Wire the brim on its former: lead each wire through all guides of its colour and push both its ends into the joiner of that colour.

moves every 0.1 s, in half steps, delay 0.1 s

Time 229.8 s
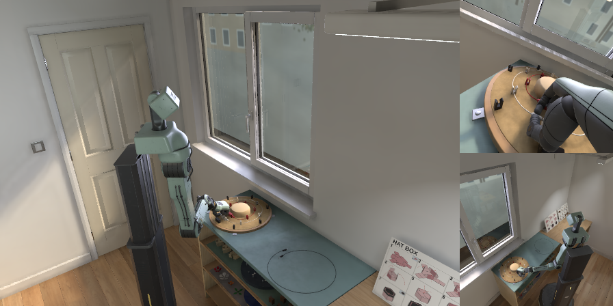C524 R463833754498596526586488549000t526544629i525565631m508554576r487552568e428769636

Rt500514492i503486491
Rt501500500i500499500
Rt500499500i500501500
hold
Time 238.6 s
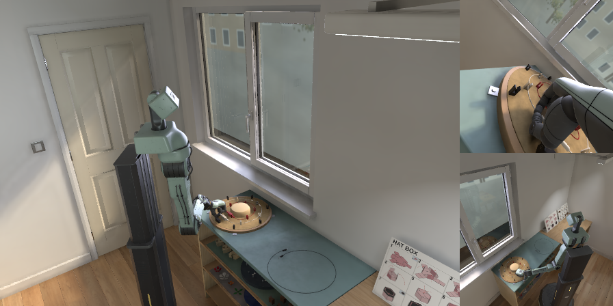C524 R461834756522597510564478573000t523550628i526561629m508554576r487551567e426768641

R510498491
hold
hold
R507500496
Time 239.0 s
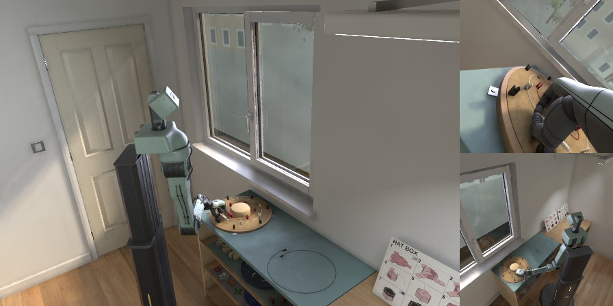C524 R461834756522597510564478573000t523550628i526561629m508554576r487551567e426768641

R506500499
R504500501
R501500504
hold
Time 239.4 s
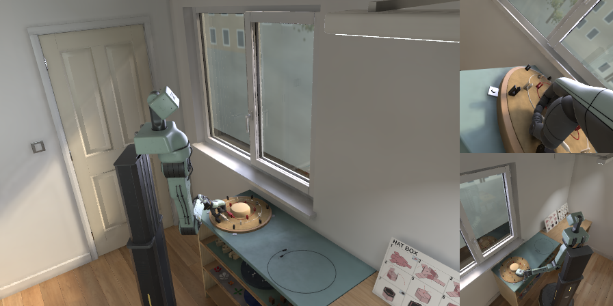C524 R461834756522597510565478573000t523550628i526561629m508554576r487551567e426768641

R503500503
hold
hold
Rt504525483i505478484
Rt503518488i504484489m500500502r500499503
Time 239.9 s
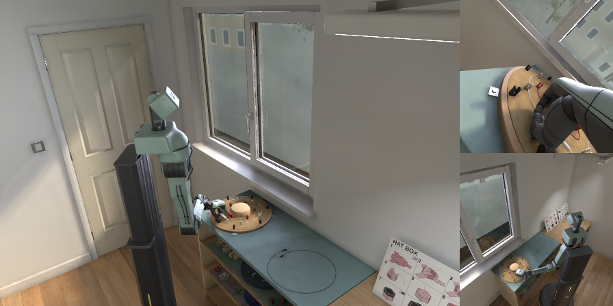C524 R461834756522597510565478573000t523550628i525561629m508554576r487551567e426768641

Rt501504496i501498497m500499509r500497507
Rt500494500i499508501m500499508r500496509
Rt500493501i499509502m499499510r500498508
Rt498493502i498508501r500501506
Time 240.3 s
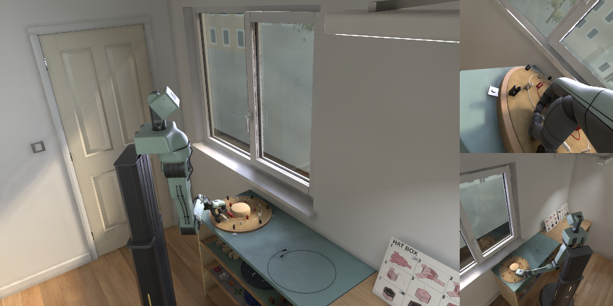C524 R462834757522597510565478573000t524546627i525567630m508553584r487547575e427768641

Rt498495501i499504500m500500503r500501503
Rt500499500i500501500m500501501
Rt500501500i500499500
Ri500498500m500500501
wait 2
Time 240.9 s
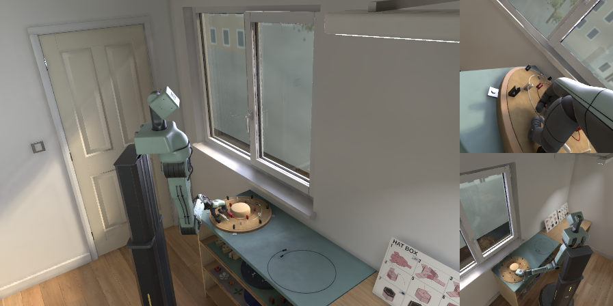C524 R462834757522597510565478573000t522542629i524571631m508552589r487548579e427768642

R500490500t500496500i499504500
R500478500t500495500i499505500
R500462498
R503452495500502500500i500502500
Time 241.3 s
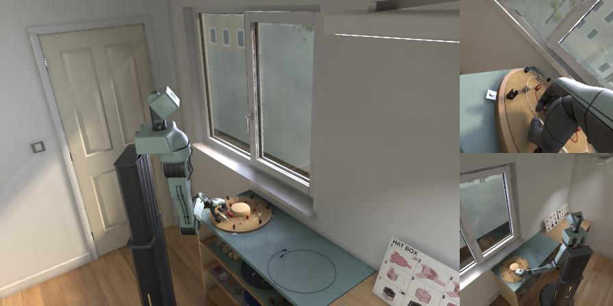C524 R461832757522597510565478573005t522539629i524574631m508552590r487548579e427768641

R513456485500508502500
R525466467500516502500
R541480449499526502500
R552492436499532502500
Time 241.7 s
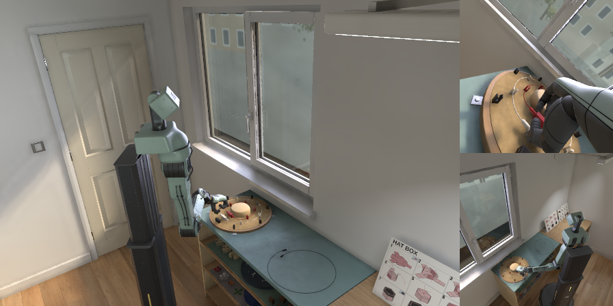C524 R465822752521597509571478567008t522537629i524576631m508552590r487548579e427769638

R556500426499536502500
R558500426499538502500
R560500425500538500500
R560502425500536500500
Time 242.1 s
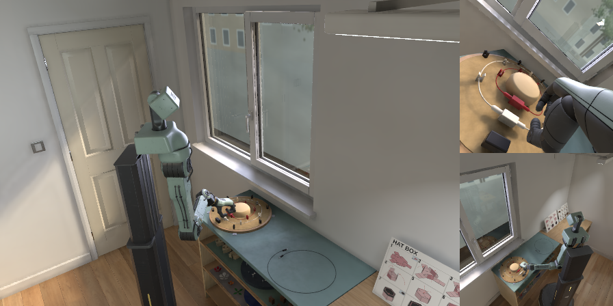C524 R478821735520598503587481545008t522537629i524576631m508552590r487548579e427770632

R559502424499536502500
R560500425499538502500
R560500425500538502500
R559502424500538502500
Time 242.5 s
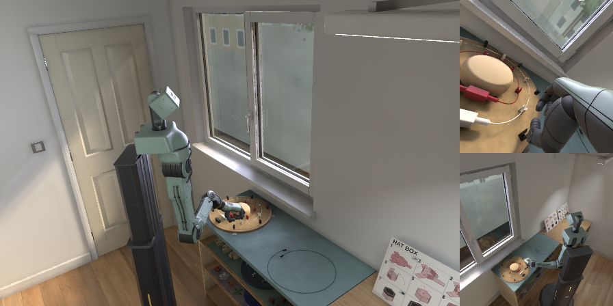C524 R490821718518598498597482519008t522537629i524576631m508552590r487548579e427771627

R559500424500538502500
R560500425500538500500
R560500425500538500500
R560502425500536502500
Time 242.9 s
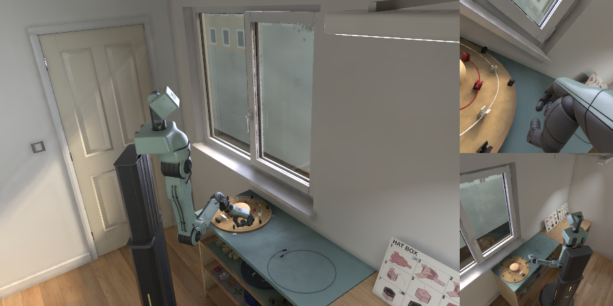C524 R501821703516599495599484495008t522537629i524576631m508552590r487548579e428771624

R560502425500536502500
R559502424500538500500
R559504424500538500500
R562506425500538500500
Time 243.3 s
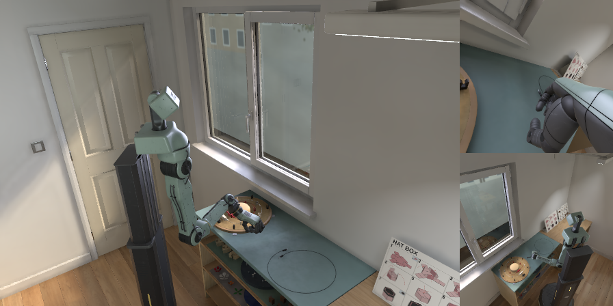C524 R514822686512599493593486467008t522537629i524576631m508552590r487548579e429771625

R562510425500538500500
R559516424502536500500
R559518424502536500500
R559520424502538500500
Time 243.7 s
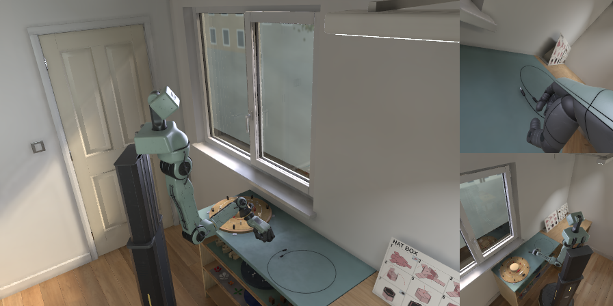C524 R528825667508599492579488439008t522537629i524576631m508552590r487548579e434770627

R558520428502536500500
R554520433500534500500
R541514449500526500500
R527508467500516498500
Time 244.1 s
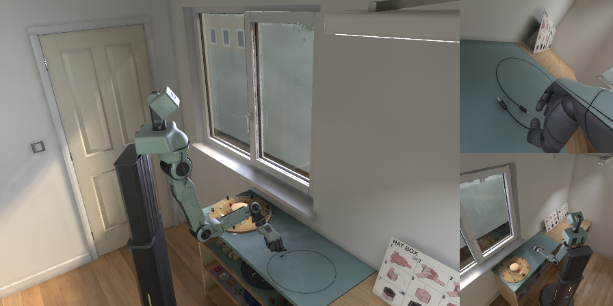C524 R540829652505600492560490421008t522537629i524576631m508552590r487548579e442769630

R513502485
hold
R502500500
R502502500500500500500
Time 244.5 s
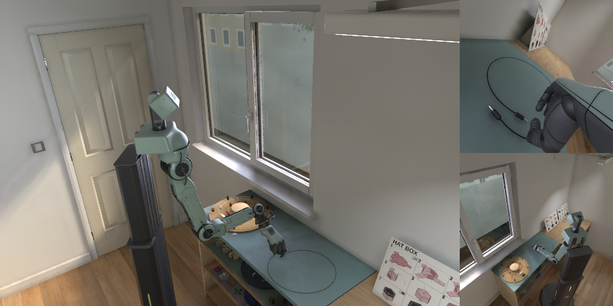C524 R542829649506599492556490418008t522537629i524576631m508552590r487548579e445768631

R500500500
hold
hold
R509510504500498500500
R519522510500496500500
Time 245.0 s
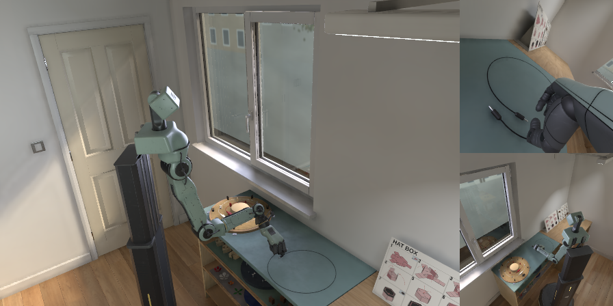C524 R542829649506599492556490418008t522537629i524576631m508552590r487548579e445768631

R526530514500494500500
R529532516500492500500
R521530511
R509526504500498498500
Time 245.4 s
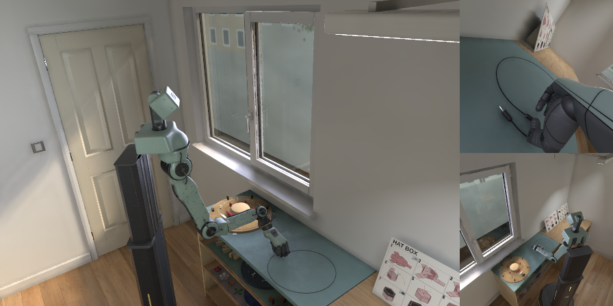C524 R548835651506599492560490421008t522537629i524576631m508552590r487548579e450767633

R502520501
R498516500
R500510500
hold
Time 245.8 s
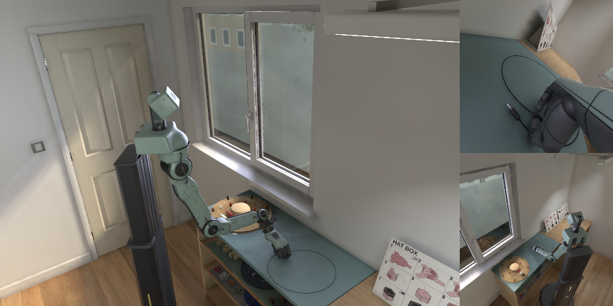C524 R549840652506599491561489421008t522537629i524576631m508552590r487548580e452766635

hold
Rt501501501i500498500
Rt501504501i501495500
hold
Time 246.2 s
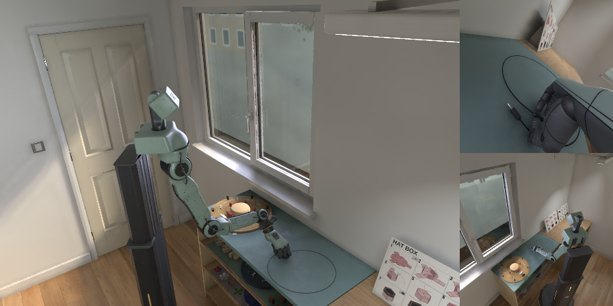C524 R549840652507599492561489421006t521538628i524575631m508552590r487548579e452766635

Ri500495500
Rt500501501i500495500
Rt500501501i500495500
Rt500502501i501495500
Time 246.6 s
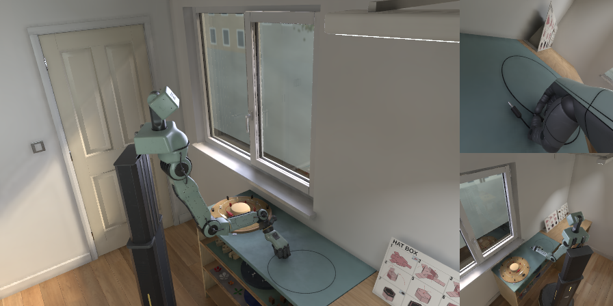C524 R549840652507599492561489421000t522542628i524568631m508552590r487548579e452766635

Rt500499500i500499499
Rt501502499i501497498m500500498r500500499
Rt501504499i501496498m500499496r500500496
hold
